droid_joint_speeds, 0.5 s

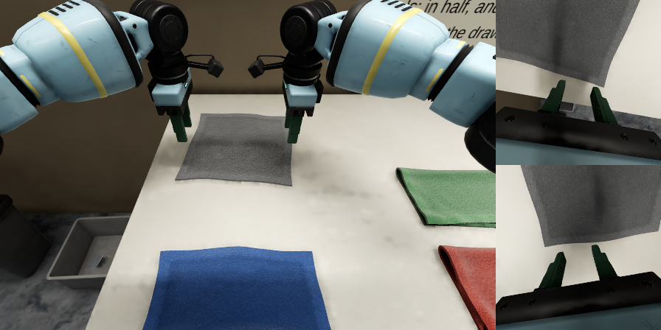R joints 129 12 -91 57 95 -93 -45, 647 -98 893, -1 1 -100, 100 0 -1, 45. L joints 127 18 -88 61 92 -95 -48, 650 144 894, 0 0 -100, -100 1 0, 44. Torso joints 316. Base. Head 0 46. Camera 223 0 1218, 70 0 -72, 0 -100 0

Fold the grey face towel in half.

[0.00, 0.00, 0.00, 0.00, 0.00, 0.00, 0.00, 0.59, 0.00, 0.00, 0.00, 0.00, 0.00, 0.00, 0.00, 0.60, 0.000, 0.026, 0.000, 0.000, 0.00, 0.00]
